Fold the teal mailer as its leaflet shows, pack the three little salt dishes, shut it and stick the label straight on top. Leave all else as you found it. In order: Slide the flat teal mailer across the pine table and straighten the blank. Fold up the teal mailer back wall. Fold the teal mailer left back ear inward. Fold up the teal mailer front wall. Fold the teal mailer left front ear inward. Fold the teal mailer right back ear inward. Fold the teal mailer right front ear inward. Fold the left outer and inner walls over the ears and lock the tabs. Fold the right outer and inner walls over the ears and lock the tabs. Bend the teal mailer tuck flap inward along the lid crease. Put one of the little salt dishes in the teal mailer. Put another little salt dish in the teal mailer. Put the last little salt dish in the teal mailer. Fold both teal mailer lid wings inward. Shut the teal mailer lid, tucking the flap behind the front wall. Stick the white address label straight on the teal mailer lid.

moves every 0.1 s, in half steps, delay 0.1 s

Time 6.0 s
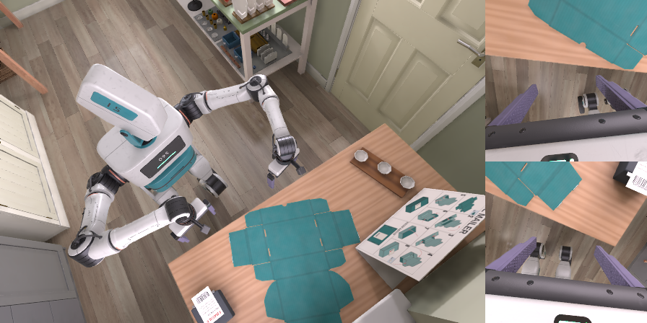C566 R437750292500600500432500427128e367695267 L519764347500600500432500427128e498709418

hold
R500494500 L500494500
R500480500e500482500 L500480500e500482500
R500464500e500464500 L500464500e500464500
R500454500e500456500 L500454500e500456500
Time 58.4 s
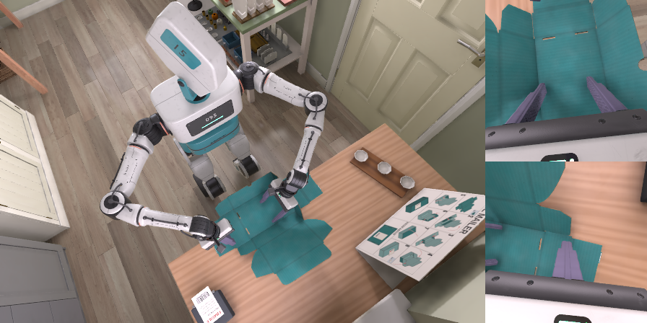C566 R464784276533594493419524447000e371714304 L502792314459588476450500586090e553717400

R539518410512502489500 L502524501
R552524419512502489500 L503524503
R570526460517498485500
R579526503520496483500
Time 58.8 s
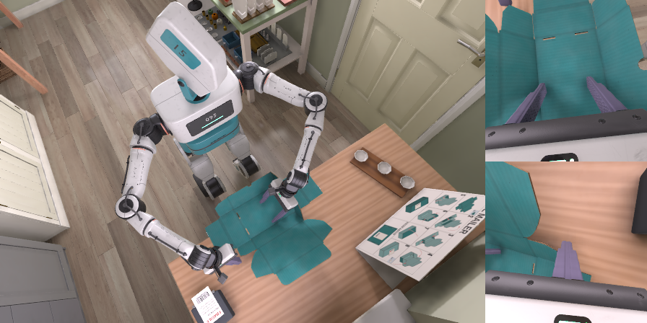C566 R475789261542591504422538451000e386722302 L502792314458588476450500587090e553718400

R555518513513498486500
hold
hold
hold
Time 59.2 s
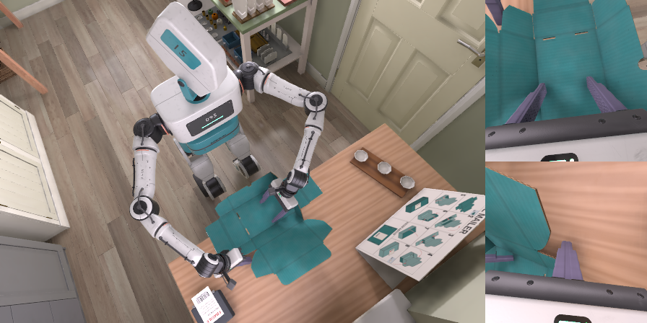C566 R481791263547588510425545452000e391725303 L502792314458588476450500587090e553718400

hold
hold
R501504498
hold
R501504498
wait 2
R494502524e475490498
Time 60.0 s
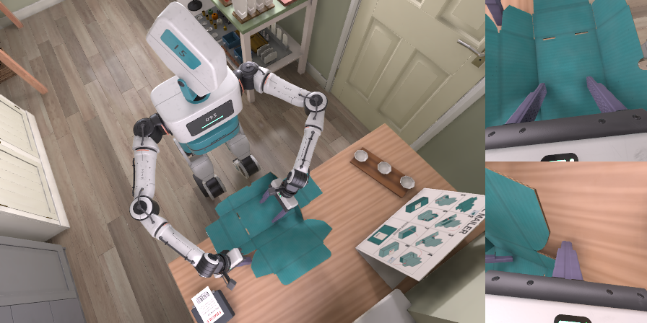C566 R482791262547588509425545452000e392725303 L502792314458588476450500587090e553718400

R487498547e452484498
R476482545500498500500
R472476546
R480472544
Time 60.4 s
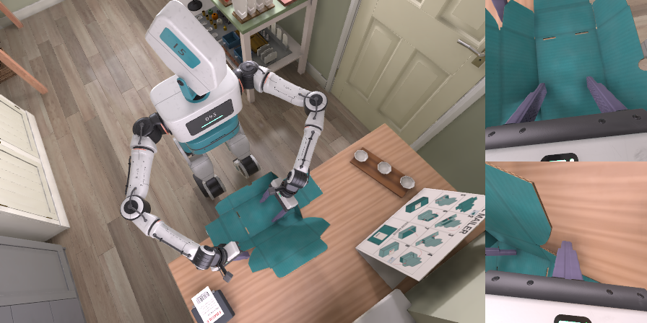C566 R478787271547588509425545452000e380721303 L502792315458588476451500587090e553718400

R491468546
R508472549
R521482550
R536492547
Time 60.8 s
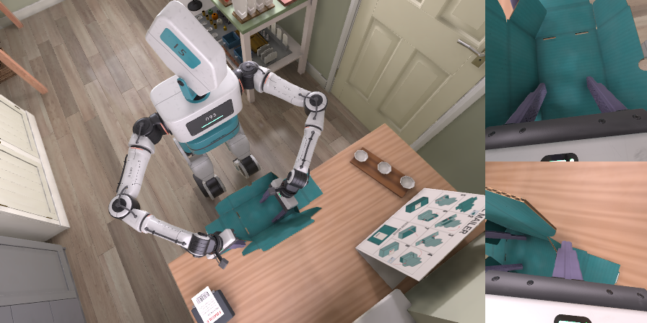C566 R477781281547588509425545452000e376718303 L502792314458588476451500587090e553718400

R547502540e532492496
R552512528e544498495
R558522516e552506495
R554534503
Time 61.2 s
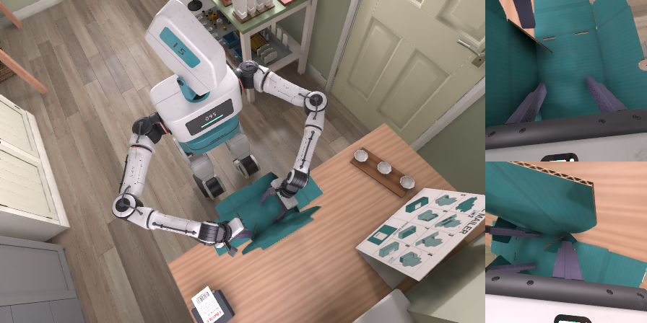C566 R485781288547588509425545452000e382717302 L502792314458588476450500587090e553717400

R546536493
R527526493
R513508493499500502500
R508482475495502512500
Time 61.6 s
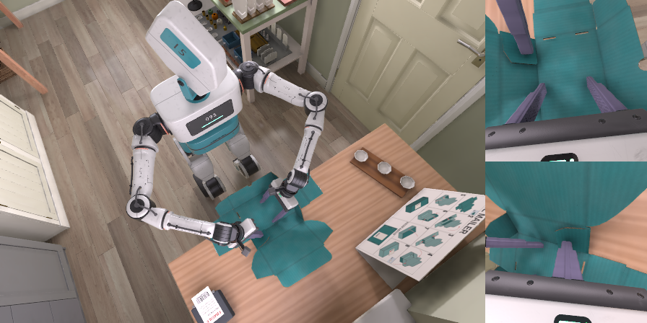C566 R494787289546588510425545451000e392720303 L503792314458588476450500587090e553717400

R513460453489504521500
R512454448485502524500
R504460450484502527500
R476476452484504527500
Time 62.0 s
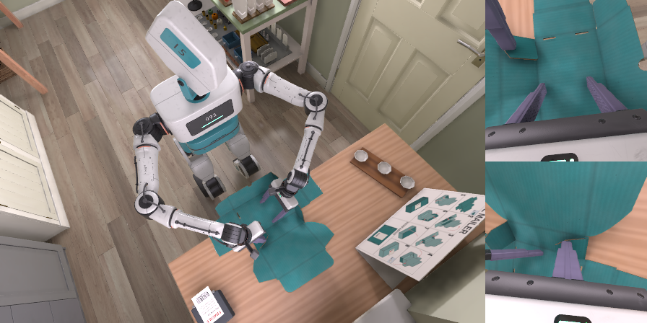C566 R496779280532595501419529450000e406712305 L503792314458588476450500587090e553717400

R455492462485502524500
R459502485491502515500e489482499
R476502512e478486495
R484500527500500502500e474488496
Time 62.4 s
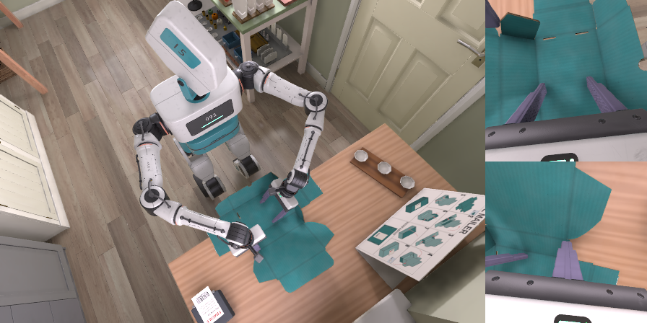C566 R489777274519598492415512449000e405708305 L503792314458588476450500587090e553717400

R485498529
R484498527
R485496524
R493476514
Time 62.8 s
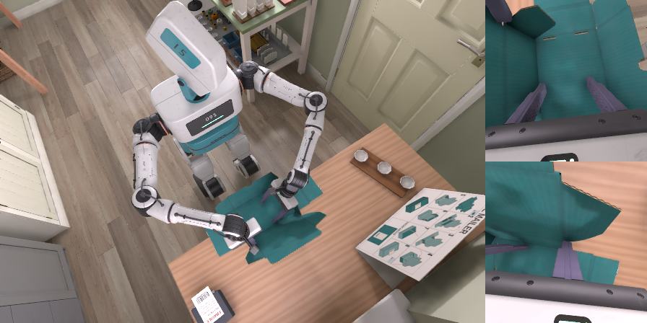C566 R486775281519598492415512449000e400706305 L503792314458588476450500587090e553718400

R495454505
R470464528503500495500
R440490556506498490500e403492493
R424506568509498487500e386500498
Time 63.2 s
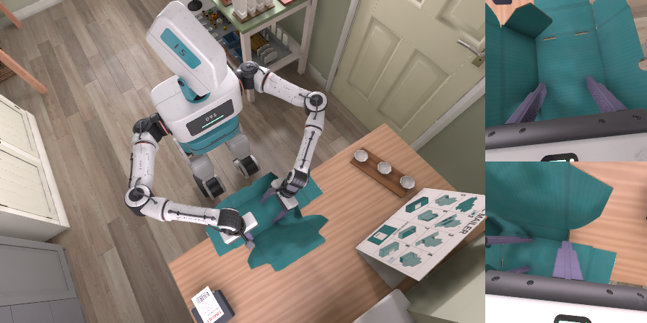C566 R480768286521598493415515449000e389703304 L503792314458587476450500587090e553718400

R423508573509498487500
R429510578509498487500
R434512581509500487500
R437514584510500489500
